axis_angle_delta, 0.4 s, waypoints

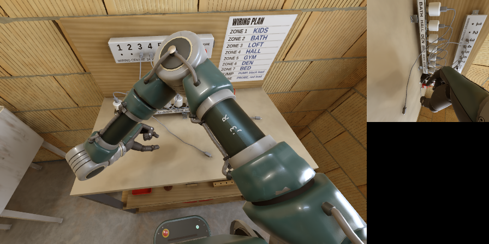R 402 52 122, 0 -80 -60, 100 -2 3, 17, tips 15 24 124, 15 70 126, 6 44 74, -10 40 66, -22 39 59. Base. Head -9 52. Camera 128 -11 577, 60 -9 -79, -15 -99 0

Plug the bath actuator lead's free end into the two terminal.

position: -1.7 -13.1 -2.4; rotation: 0.12 0.00 -0.99 25.9; gripper: 1.7; thumb: 0.0 0.0 0.0; index: 0.0 0.0 0.0; middle: 0.0 -0.1 0.0; ring: 0.0 0.0 0.0; little: 0.0 0.0 -0.1
head: -0.1 0.0
